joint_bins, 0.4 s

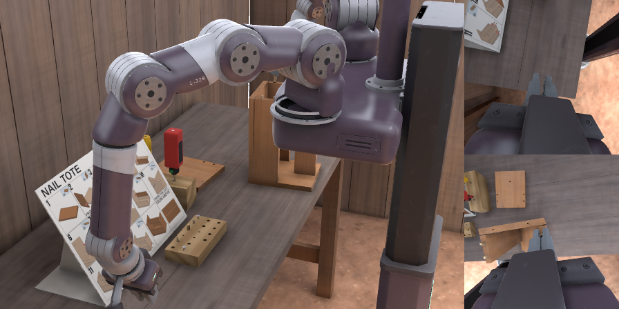R joints 63 49 7 101 -115 -26 53, 343 -542 1074, 43 3 -90, 7 -100 0, 6. L joints 50 81 7 83 -145 -37 7, 314 369 889, 1 -52 -85, -100 0 -1, 13. Torso joints 928. Base. Camera -205 1259 1663, 33 -85 -42, -93 -36 0

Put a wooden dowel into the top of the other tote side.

129 130 129 126 132 127 125 0 128 128 128 128 128 128 128 34 128 128 128 128
